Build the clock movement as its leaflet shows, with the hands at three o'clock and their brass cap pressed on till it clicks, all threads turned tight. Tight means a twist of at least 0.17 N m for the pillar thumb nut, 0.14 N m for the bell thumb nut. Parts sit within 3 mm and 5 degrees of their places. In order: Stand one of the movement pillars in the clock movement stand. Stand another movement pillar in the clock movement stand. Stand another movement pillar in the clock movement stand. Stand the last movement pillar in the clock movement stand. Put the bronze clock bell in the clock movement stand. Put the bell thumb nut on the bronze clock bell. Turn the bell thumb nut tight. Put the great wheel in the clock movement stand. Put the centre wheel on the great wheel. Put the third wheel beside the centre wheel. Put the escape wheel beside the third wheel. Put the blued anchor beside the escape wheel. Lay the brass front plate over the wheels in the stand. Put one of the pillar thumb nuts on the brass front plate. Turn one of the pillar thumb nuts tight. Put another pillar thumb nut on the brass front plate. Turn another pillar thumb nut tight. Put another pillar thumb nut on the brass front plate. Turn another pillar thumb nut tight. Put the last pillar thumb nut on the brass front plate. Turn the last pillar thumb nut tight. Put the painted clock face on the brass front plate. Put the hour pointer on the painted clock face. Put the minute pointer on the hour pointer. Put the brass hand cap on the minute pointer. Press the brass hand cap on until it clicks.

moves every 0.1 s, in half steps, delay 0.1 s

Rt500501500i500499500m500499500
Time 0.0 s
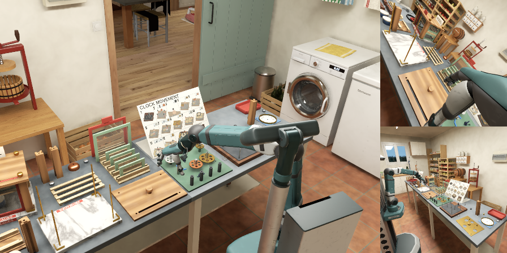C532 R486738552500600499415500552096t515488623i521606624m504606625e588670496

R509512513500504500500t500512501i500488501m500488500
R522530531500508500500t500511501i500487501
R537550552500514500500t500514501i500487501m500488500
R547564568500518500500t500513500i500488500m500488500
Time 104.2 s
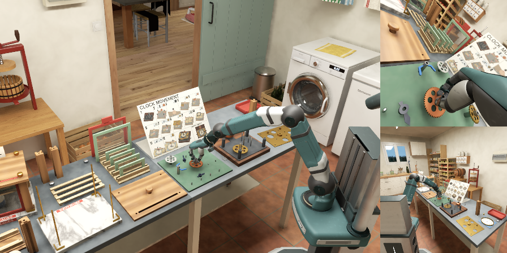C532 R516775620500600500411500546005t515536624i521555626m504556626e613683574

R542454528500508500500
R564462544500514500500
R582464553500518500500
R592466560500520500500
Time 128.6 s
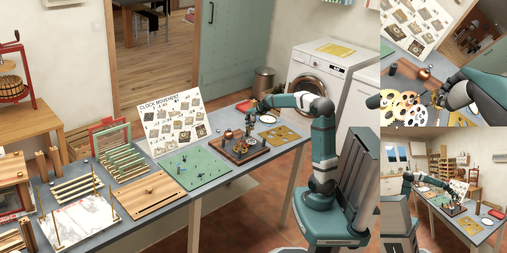C532 R592757675500600499459501591005t514537625i521557625m504558625e642673576

R500514500
hold
hold
R502500501
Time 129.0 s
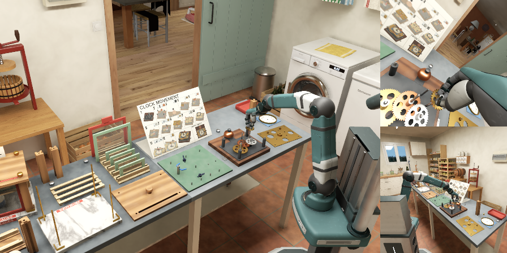C532 R592757675499600499459501591005t515537625i521557625m504558625e642673576

R502488501
R500486500
hold
R500496500
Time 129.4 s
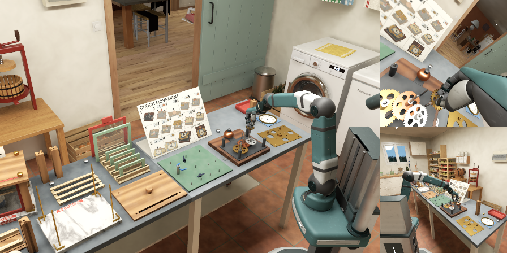C532 R592756675500600499459501591005t514537625i521557625m504558625e643673575

hold
hold
R501504503
R502510505
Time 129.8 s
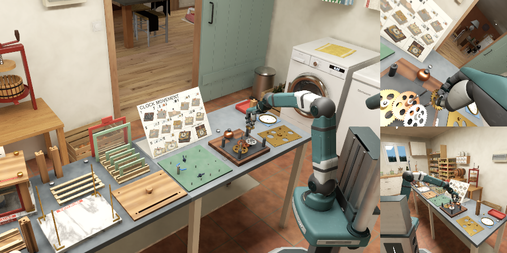C532 R592756675500600499459501591005t514537625i521557625m504558625e643673575

R503512503
R502508501
R501510498
R500514500
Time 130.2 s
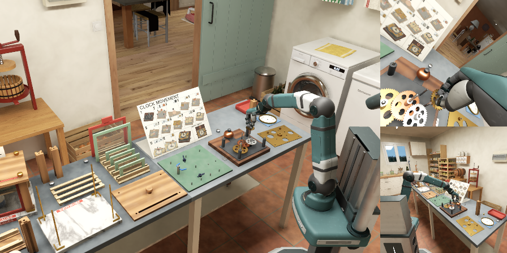C532 R592757675500600499459501591005t514537625i521557625m504558625e642673576

R500514500
hold
hold
R500500500
R500488500
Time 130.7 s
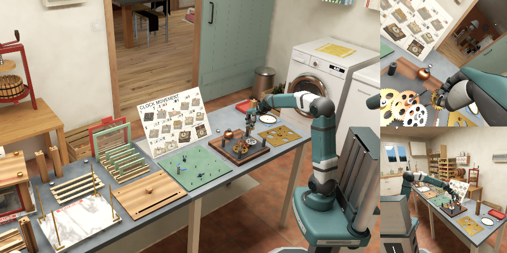C532 R592757675500600499459501591005t514537625i521557625m504558625e642673576

R500486500
hold
hold
R499498502
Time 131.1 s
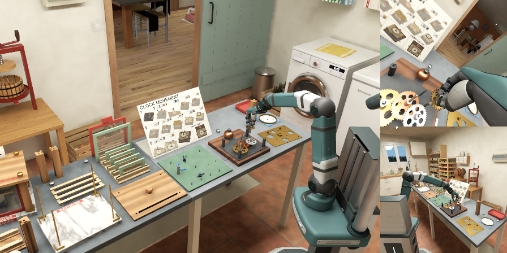C532 R592756675500600499459501591005t514537625i521557625m504558625e643673576

R500498500
R501504498
R502510496
R501510498
R501508498
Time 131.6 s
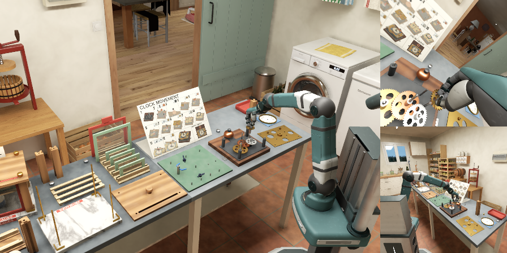C532 R592756675500600499459501591005t514537625i521557625m504558625e643673576

R500510500
R500514500
hold
hold
